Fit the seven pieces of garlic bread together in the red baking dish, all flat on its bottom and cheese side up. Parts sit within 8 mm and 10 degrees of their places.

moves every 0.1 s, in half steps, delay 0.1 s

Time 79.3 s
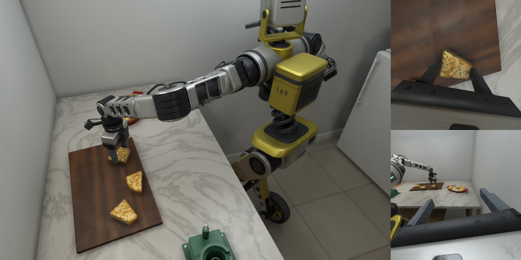C540 R564623567407507465464483592110e659666553 L426689431500600500523500597068e480605393

hold
hold
hold
hold
L500498500
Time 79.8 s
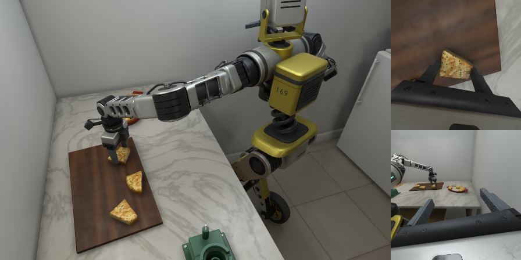C540 R564623567407507465464483592110e659666553 L426689431500600500523500597072e480605393

L500496500
L500492500
L500486500
L500478502
L499468506500496500500
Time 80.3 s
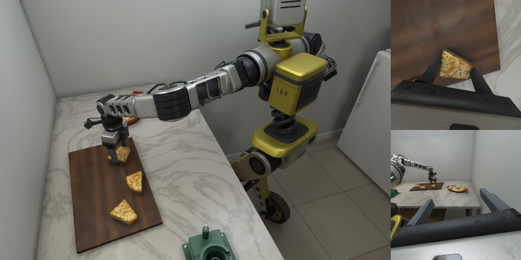C540 R564623567407507465464483592110e659666553 L426687431500600500523500597072e481605393

L501464522500486500500
L501466542500474500500
L501480559500468500500
L500494564500464500500
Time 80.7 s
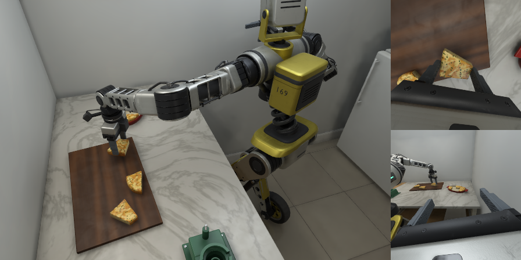C540 R564623567407507465464482592110e659666553 L426680436500600500513500599072e480604393

L500502566500462500500
L500504566500460500500
L500502566500460500500
L502502567500462500500
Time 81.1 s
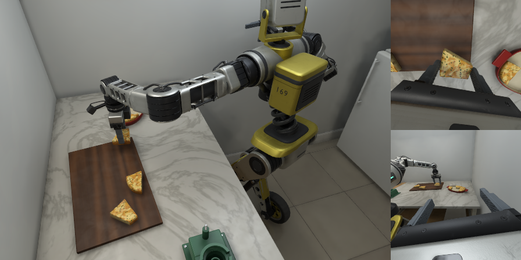C540 R564623567407507465464483592110e659666553 L426680449500600500486500599072e474609398

L502502565500462500500
L500502564502462500500
L500502566502460502500
L500502566500460500500
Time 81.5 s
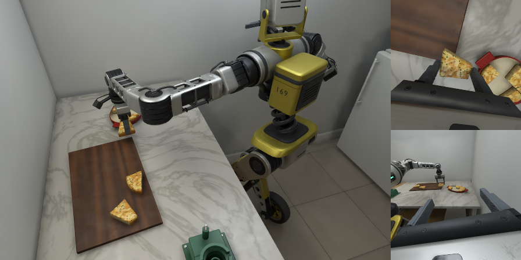C540 R564623567407507465464483592110e659666553 L426680463500600500458500591072e467616405

L502502567500462500500
L502502567500462500500
L500502566500462500500
L500502564500462500500
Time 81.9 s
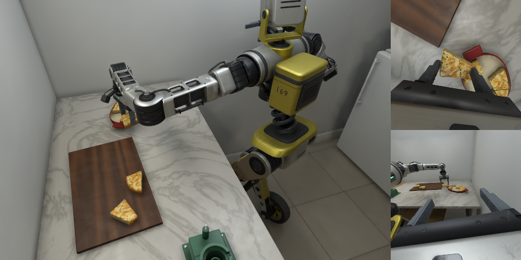C540 R564623567407507465464483592110e659666553 L427680478500600500434500575072e461624414

L502502565500462500500
L502502565500460500500e481518556
L500502566500460502500
L500502566500462502500
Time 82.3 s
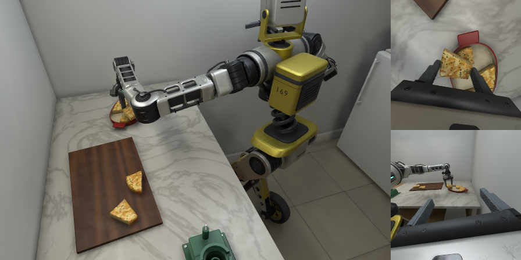C540 R564623567407507465464482592110e659666553 L427681491500600500416500554072e457630426

L502504567500462500500
L502502565500462500500
L501502563502464500500
L501502557502468500500
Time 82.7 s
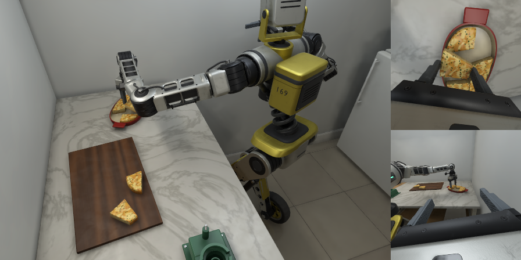C540 R564623567407507465464483592110e659666553 L427681506500600500404500528072e454634439

L501502542500474500500
L501500528500482500500
hold
L500500504
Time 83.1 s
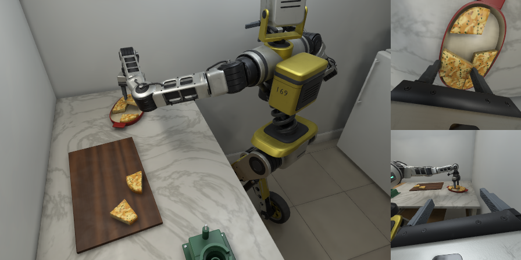C540 R564623567407507465464483592110e659666553 L427682515500600500400500508072e454635449

hold
hold
L500512502
L500524502502500500500
L500530500
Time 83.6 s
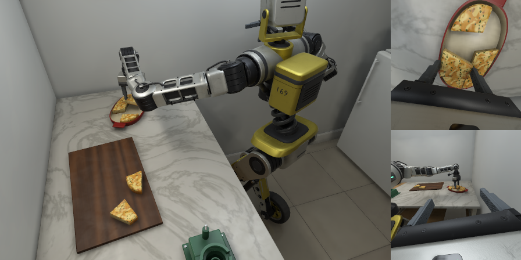C540 R564623567407507465464483592110e659666553 L427683516500600500400500508072e454636449

L500526500500500500504
L500516500
L500506500500500500505
hold
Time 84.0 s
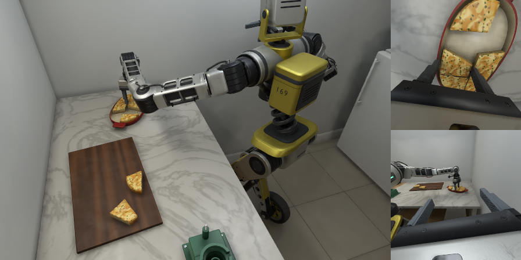C540 R564623567407507465464483592110e659666553 L427688516500600501400500508076e455637449

L500500500500500500507
hold
hold
hold
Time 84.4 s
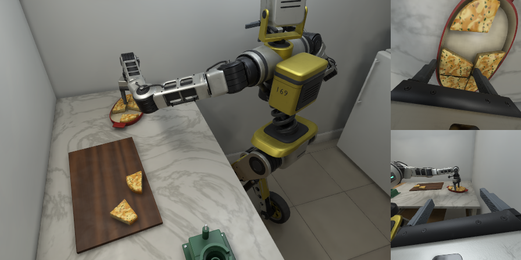C540 R564623567407507465464483592110e659666553 L427688516500600501400500508087e455637449

L500486500
L501470494
L503454472496504502500
L508448447492506503500
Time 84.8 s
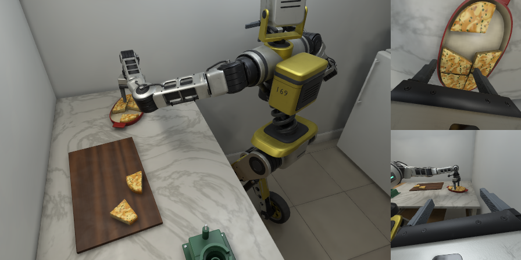C540 R564623567407507465464483592110e659666553 L427684515500600500400500508087e454636448

L512464419490508503500
L514486399488510503500
L515498391485512504500
L515500391485512504500
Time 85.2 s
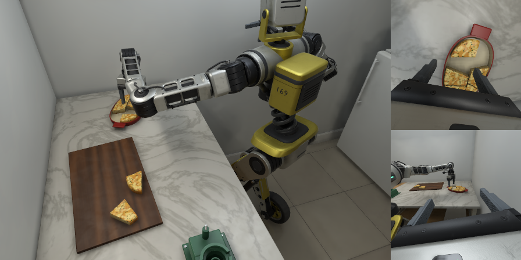C540 R564623567407507465464483592110e659666553 L430678497497600493401498515087e455632435

L515500389485512504500
L515500389485510504500
L515500391485510504500
L515500391485510504500
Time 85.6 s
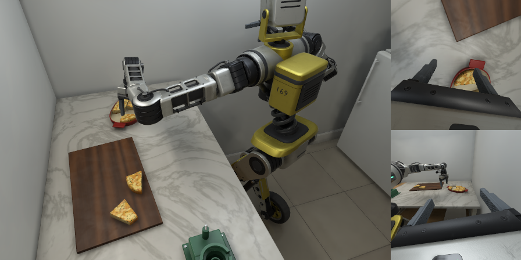C540 R564623567407507465464483592110e659666553 L433678473492598483403496523087e460625417

L515500391485512506500
L515498391485512506500
L515498393485510506500e560446437
L515500393487510507500e565444445
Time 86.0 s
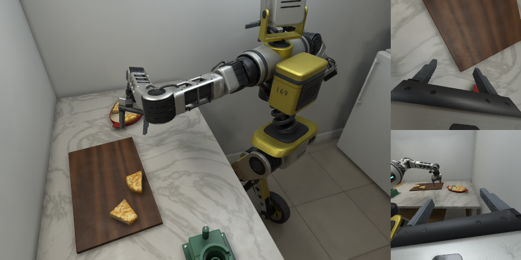C540 R564623567407507465464483592110e659666553 L436677450485595473405494532087e470613401

L513500393487510507500e568442452
L515500391487510507500
L515498391487510507500
L515498391487510509500
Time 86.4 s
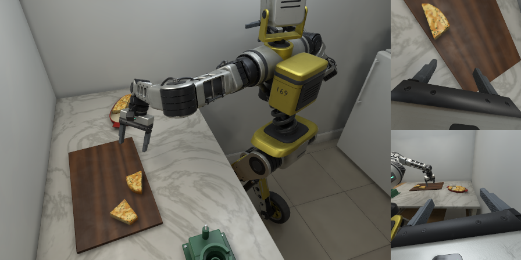C540 R564623567407507465464482592110e659666553 L439678427478592466408493540087e485600391

L515498393487510509500
L515500393487510509500
L515500393489510509500e572468486
L515500393489510509500
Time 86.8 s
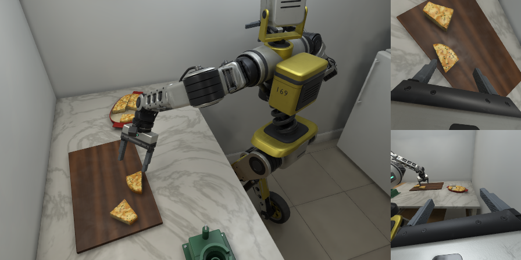C540 R564623567407507465464483592110e659666553 L442678404470586460412491547087e501590386

L515498393489510509500
L514498395489510511500
L514498401489508511500
L513500411491506509500
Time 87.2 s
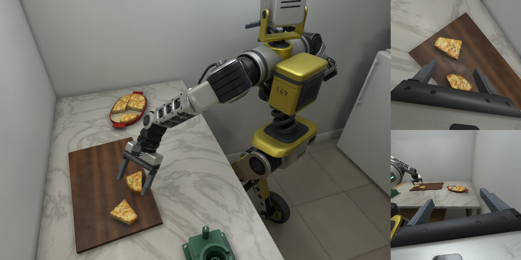C540 R564623567407507465464483592110e659666553 L446677381461581456417489554087e515585384

L508500432493506505500
L505500454496504504500
L505498478
L501498492
